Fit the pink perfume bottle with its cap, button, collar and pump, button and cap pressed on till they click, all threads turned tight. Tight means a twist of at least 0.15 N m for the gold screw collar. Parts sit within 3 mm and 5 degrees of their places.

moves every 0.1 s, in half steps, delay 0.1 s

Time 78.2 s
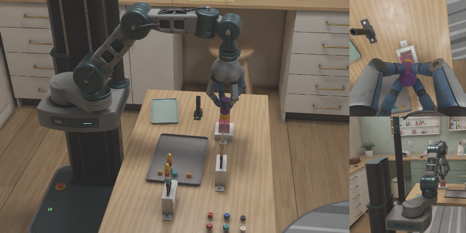C533 R540717602499600500535500406028t500477657i523500657m500524657r476500657e471651619

hold
R498500500500500498500
hold
R500498500
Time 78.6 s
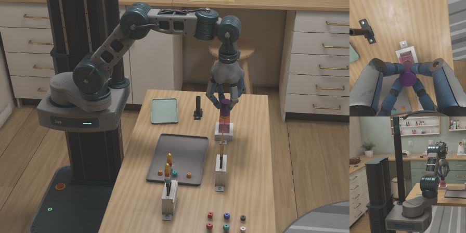C533 R540718602500600500535500406028t500477657i523500657m500524657r476500657e470651619

hold
R500504500
R500510500
R500514500
R500514500
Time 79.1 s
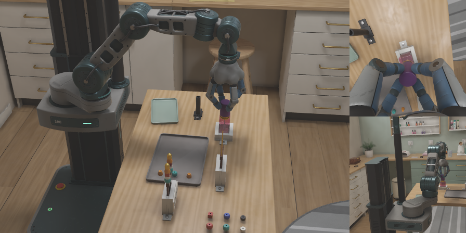C533 R540719602500600500535500406028t500477657i523500657m500524657r476500657e470651619

R500514500
R500514500
R500514500
R500512500
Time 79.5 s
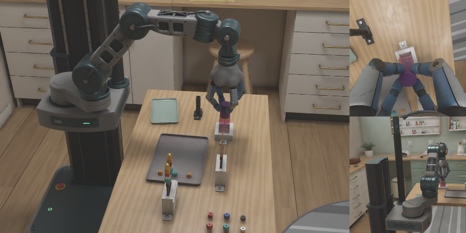C533 R540721602501600500535500406028t500477657i523500657m500524657r476500657e470651619

R500506500
R500498500
R500492500
R500486500
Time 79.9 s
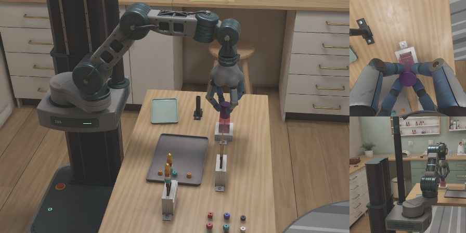C533 R540721602500600500535500406028t500477657i523500657m500524657r476500657e470651619

R500486500
hold
hold
hold
R500502500
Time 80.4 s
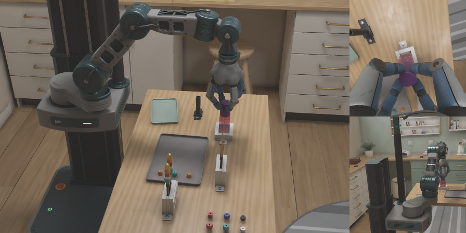C533 R540719602500600500535500406028t500477657i523500657m500524657r476500657e470651619

R500506500
R498506500
R498506502t500513494i479501489m499478489r522501489
Rt500505498i492500497m500492497r508500497
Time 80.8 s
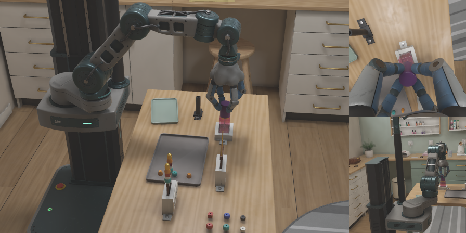C533 R540720602500600500535500406028t500477657i523500657m500524657r476500657e470651619

Rt500499500i501500500m500501500r499500500
Rt500497500i503500500m500503500r497500500
R500500500t500495500i505500500m500505500r495500500
Rt500490500i510500500m500509500r491500500
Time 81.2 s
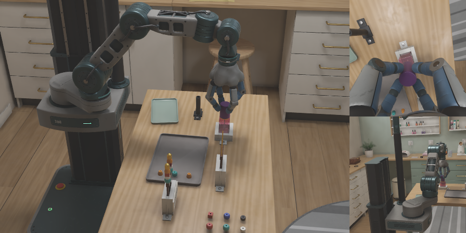C533 R540721602500600500535500406033t500475657i525500657m500527657r474500657e470651619

Ri508500500m500507500
Rt500495500r495500500
R500496500t500495500i506500500m500506500r494500500
R500476500t500485500i516500500m500515500r485500500
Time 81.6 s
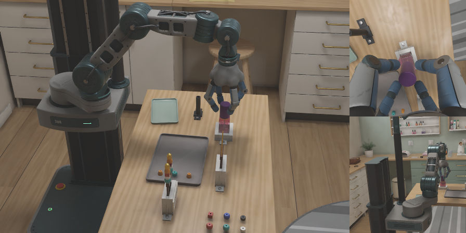C533 R540721602500600500535500406049t500466657i533500657m500534657r466500657e470651619

R500454500
R494438501496500489500m500510500
R489432502495500476500t500497500i504500500
R485440503493500470500
